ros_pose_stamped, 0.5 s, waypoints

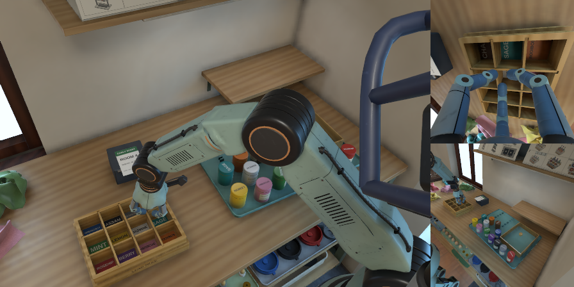R 554 203 106, 20 -2 -98, -68 72 -15, 19, tips 0 -17 147, 15 9 147, -16 9 147. Base. Camera 15 490 974, 50 -50 -71, -66 -75 5
pose: {position: {x: 0.5539, y: 0.2030, z: 0.1064}, orientation: {x: -0.370, y: 0.923, z: -0.046, w: 0.089}}
gripper: {position: 0.0191}
thumb: {thumb_x: 0.0000, thumb_y: -0.0172, thumb_z: 0.1467}
index: {index_x: 0.0152, index_y: 0.0088, index_z: 0.1468}
middle: {middle_x: -0.0155, middle_y: 0.0091, middle_z: 0.1469}
base: {forward: 0.0000, left: 0.0000, turn_left: 0.000}

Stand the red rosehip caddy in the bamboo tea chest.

pose: {position: {x: 0.4973, y: 0.0178, z: 0.1143}, orientation: {x: -0.273, y: 0.959, z: -0.038, w: 0.071}}
gripper: {position: 0.0643}
thumb: {thumb_x: 0.0000, thumb_y: -0.0402, thumb_z: 0.1467}
index: {index_x: 0.0352, index_y: 0.0198, index_z: 0.1469}
middle: {middle_x: -0.0355, middle_y: 0.0201, middle_z: 0.1469}
